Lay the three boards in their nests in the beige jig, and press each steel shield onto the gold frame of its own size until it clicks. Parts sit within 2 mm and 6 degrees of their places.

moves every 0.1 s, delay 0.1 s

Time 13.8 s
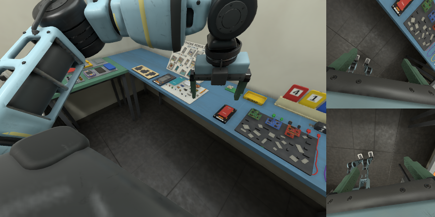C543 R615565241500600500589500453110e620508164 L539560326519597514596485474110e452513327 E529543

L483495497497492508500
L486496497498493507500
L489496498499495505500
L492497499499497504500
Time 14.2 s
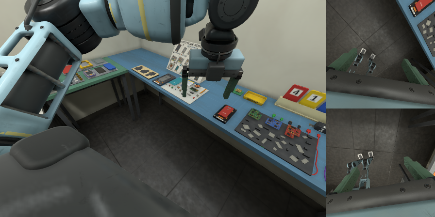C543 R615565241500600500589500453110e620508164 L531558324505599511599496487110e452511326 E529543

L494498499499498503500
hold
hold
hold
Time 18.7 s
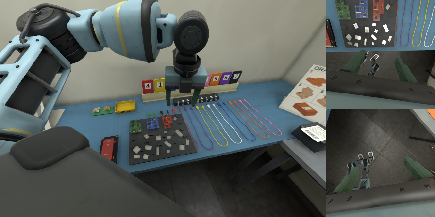C543 R615565241500600500589500453110e620508164 L513573331500600507600500498074e438519330 E529543

L465538516499497500500
L465538517499497501500
L466538517499496501500
L466539517498496500500
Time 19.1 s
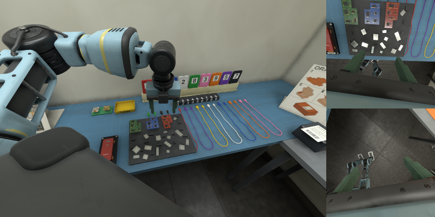C543 R614564240500600501589500453110e620508163 L498589337499600506600500503074e423527331 E529543

L466539517498496500500
L465538517499496500500e473518493
L465538517499496500500e476515492
L466538517499496500500
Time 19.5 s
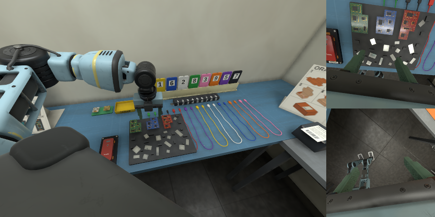C543 R615565241500600501589500453110e620508163 L483606345499600503600500510074e411537329 E529543

L466540516499496500500
L466538516499496500500
L467538516499496500500
L473533514499497500500
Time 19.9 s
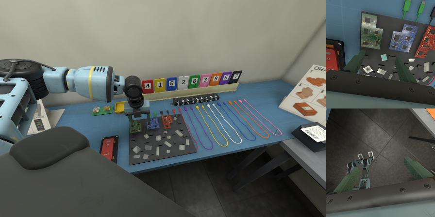C543 R615565241500600500589500453110e620508164 L468624352499600501599501515074e401545325 E529543

L479527510499497501500
L487518506499497501500
L492510503
L497504502500499500500e500498500
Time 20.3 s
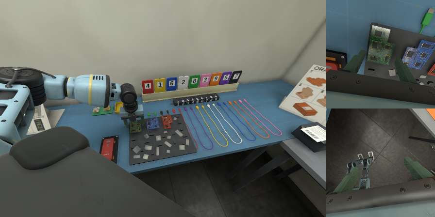C543 R615565241500600500589500453110e620508164 L460634355499600499598502520074e398549323 E529543

hold
hold
hold
hold
L501506499
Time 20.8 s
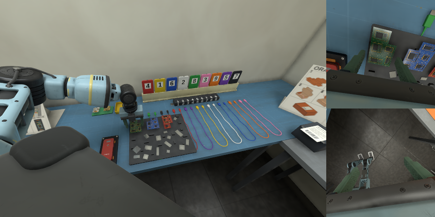C543 R615565241500600500589500453110e620508164 L460635356499600499598502520074e398549323 E529543

L501512499
L501512499
L501507500500500499500
hold
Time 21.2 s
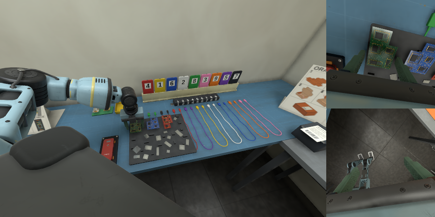C543 R615565241500600500589500453110e620508164 L460638355498600499598502520074e399550324 E529543

hold
L500500500
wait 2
L500500500500500500487
hold
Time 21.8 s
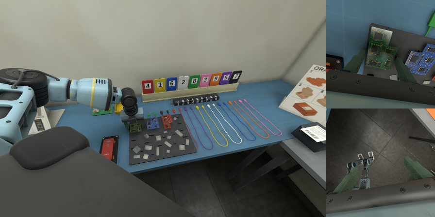C543 R615565241500600500589500453110e620508164 L460639356499600499598501520074e399551324 E529543

hold
L500500500500500500496
L500498500
L500493500
L497487497500503500500
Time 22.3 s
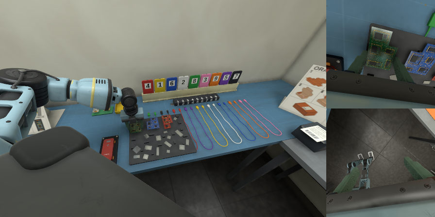C543 R615565241500600500589500453110e620508164 L460639356499600499598501520063e399551324 E529543

L492481492500510500500
L485481486500515500500
L477486479500517500500
L473492475500517500500
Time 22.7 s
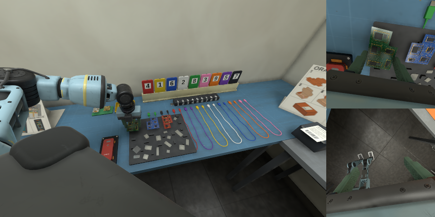C543 R615565241500600500589500453110e620508164 L457632352499600499600501508063e393549320 E529543

L473495475500516500500
L477496479500516500500
L483497484500516500500
L490498490500513500500
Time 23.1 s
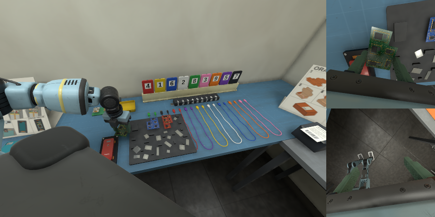C543 R615565241500600500589500453110e620508164 L446629342500600500598500483063e381549310 E529543

L495499496
L499500499
L500500500500500500500
hold
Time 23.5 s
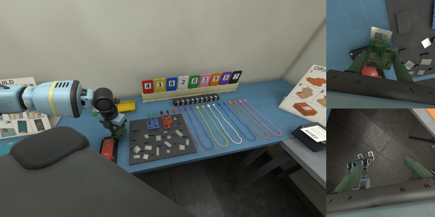C543 R615565241500600500589500453110e620508164 L443629339500600500596500471063e378549306 E529543

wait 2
B499502501
B498504502
B497506503
B496508503
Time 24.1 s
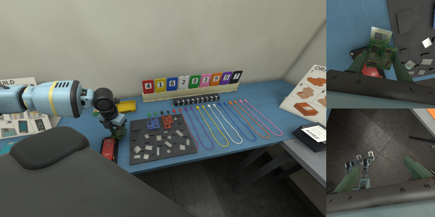C543 R614565241500600500589500453110e620508164 L443628339500600500596500471063e377549306 E529543

B495510504
B495512505
B494514506
B493516507
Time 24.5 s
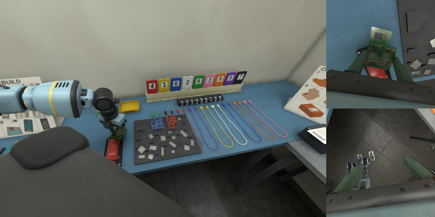C543 R615565241500600500589500453110e620508164 L443628339500600500596500471063e378549306 E529543

B492518508
B491520508
B490522509
B489523510
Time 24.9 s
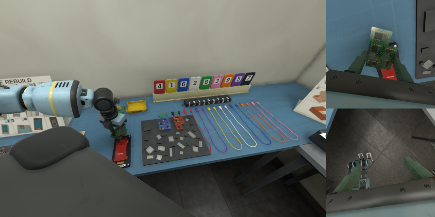C543 R615565241500600500589500453110e620508164 L443628339500600500596500471063e378549306 E529543

B488525511
B488526511
B487528512
B486530513
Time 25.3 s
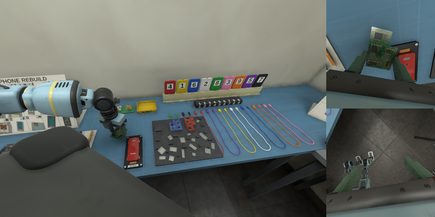C543 R615565241500600500589500453110e620508164 L443628339500600500596500471063e378549306 E529543

B486531513
B485532513
B484533514
B484534515
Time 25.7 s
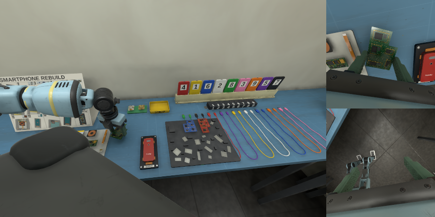C543 R615565241500600500589500453110e620508164 L443629339500600500596500471063e378549306 E529543

B483535516
B483537516
B483538516
B482538516
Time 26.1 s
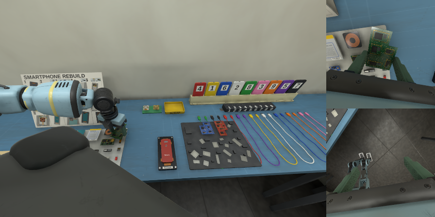C543 R615565241500600500589500453110e620508164 L443628339500600500596500471063e378549306 E529543

B482538516
B482539517
B481540517
B481540517
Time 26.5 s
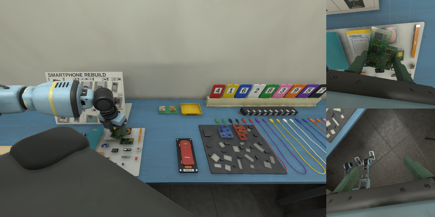C543 R615565241500600500589500453110e620508164 L443628339500600500596500471063e378549306 E529543

B481540517
B481541517
B481541517
B481540517
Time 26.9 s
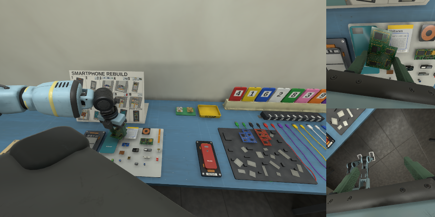C543 R615565241500600500589500453110e620508164 L443628339500600500596500471063e378549306 E529543

B481540518
B481540518
B481540517
B481540516
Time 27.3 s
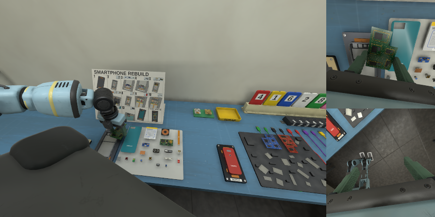C543 R615565241500600500589500453110e620508164 L443628339500600500596500471063e378549306 E529543

B482539516
B482538517
B483537516
B483536516
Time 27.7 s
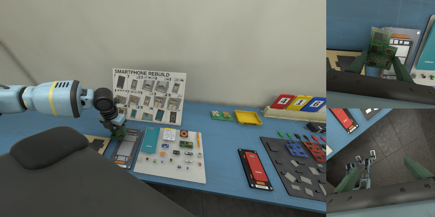C543 R615565241500600500589500453110e620508164 L443629339500600500596500471063e378549306 E529543

B483535515
B484534515
B485533514
B485532514
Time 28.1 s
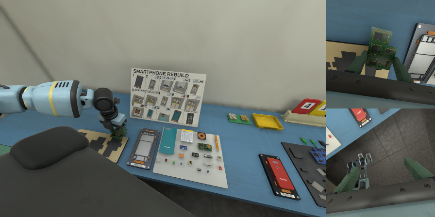C543 R615565241500600500589500453110e620508164 L443629339500600500596500471063e378549306 E529543

B485531513
B486530512
B487528512
B488526511
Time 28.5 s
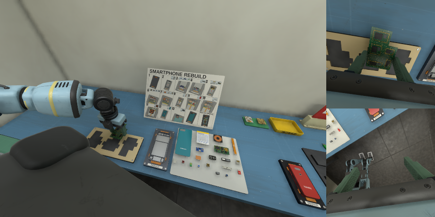C543 R615565241500600500589500453110e620508164 L443629339500600500596500471063e378549306 E529543

B489524511
B490523510
B490522509
B491520508
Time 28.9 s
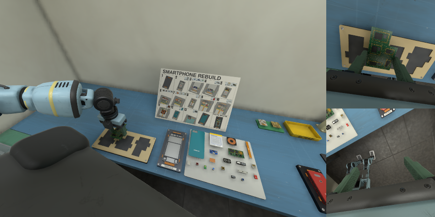C543 R615565241500600500589500453110e620508164 L443628339500600500596500471063e378549306 E529543

B492517507
B493515507
B493514506
B494512505
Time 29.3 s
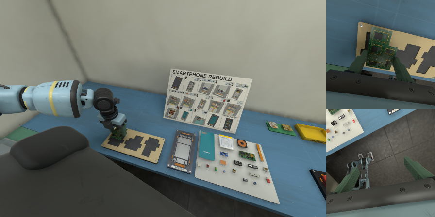C543 R615565241500600500588500453110e620508164 L443629339500600500596500471063e378549306 E529543

B496510504
B497508503
B497506503
B498504502
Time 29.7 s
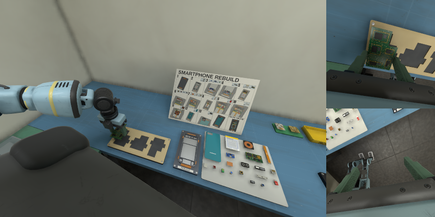C543 R615565241500600500588500453110e620508164 L444629339500600500596500471063e378549306 E529543

hold
hold
hold
L504506498499500500500
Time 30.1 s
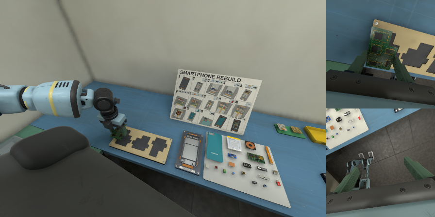C543 R615565241500600500588500453110e620508164 L443629339500600500596500471063e378549306 E529543

L506513495498501499500
L508517493497501498500
L509518493497501498500
L507513495
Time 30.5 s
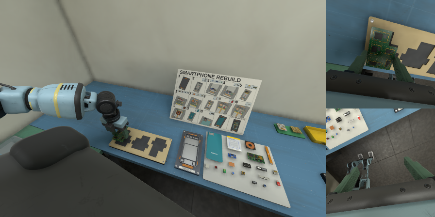C543 R615565241500600500589500453110e620508164 L446633338501600497596498470063e380550308 E529543

L504508497499500499500
hold
hold
L500500500
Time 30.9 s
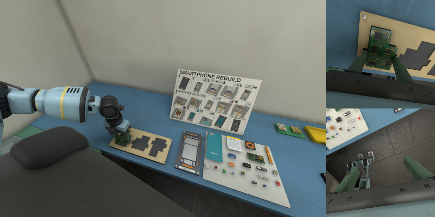C543 R615565241500600500589500453110e620508164 L448637336503600495595496470063e381551310 E529543

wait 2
L500504500
L500507500
L500505501
L500501502
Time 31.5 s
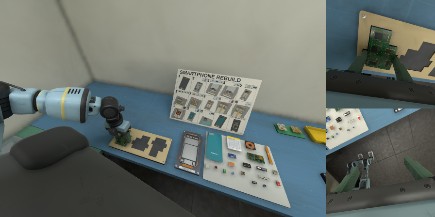C543 R615565241500600500589500453110e620508164 L448639336503600495595496470063e382551311 E529543

L500501502502501500500
L500501501503501499500
L499501501502500499500
L498501501501500500500
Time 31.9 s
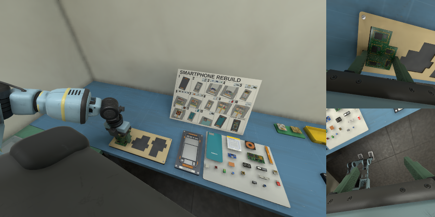C543 R615565241500600500589500453110e620508164 L448639336503600497595496470063e382552310 E529543

L498501500501500502500
L499501500502500504500
L500502500
hold
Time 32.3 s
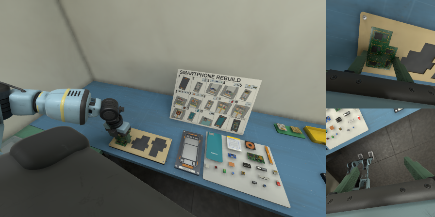C543 R615565241500600500589500453110e620508164 L447640336501600499595499470063e382552311 E529543

hold
hold
L500500500500500500510
L500500500500500500503
